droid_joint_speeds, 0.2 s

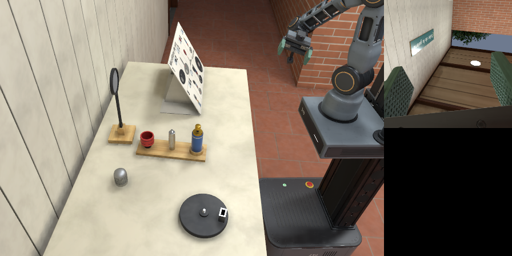R joints 55 -2 139 57 105 22, 287 -58 1181, 34 93 -16, -93 30 -22, 94. Torso joints 556. Base. Camera 734 1003 1753, -5 -75 -66, -100 4 4

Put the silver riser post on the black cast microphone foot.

[-0.02, 0.01, -0.01, 0.01, -0.01, 0.01, 0.00, 0.000, 0.018, 0.000, 0.05]
